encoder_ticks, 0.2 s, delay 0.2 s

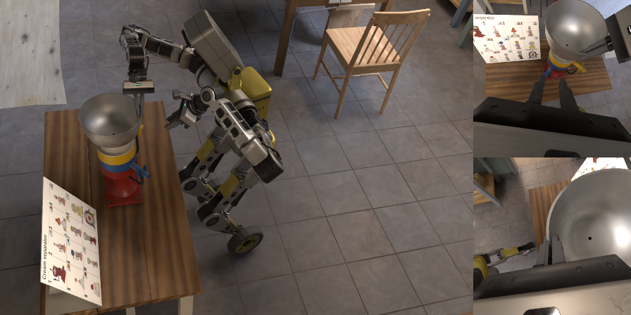R joints 107 39 -73 111 -72 74 3, 400 -20 437, 21 56 -80, 96 -28 6, 4. L joints 135 59 -82 125 -68 79 39, 350 133 506, 54 -40 -74, -59 -81 1, 28. Torso joints 307. Base. Camera 802 1161 1643, -39 -53 -76, -86 50 9
3262,2493,1218,3308,1228,2885,2079,4,3579,2723,1120,3472,1274,2945,2491,28,307,0,0,2048

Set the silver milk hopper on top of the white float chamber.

3262,2491,1218,3304,1231,2889,2079,25,3579,2723,1120,3471,1274,2945,2491,28,307,0,0,2048
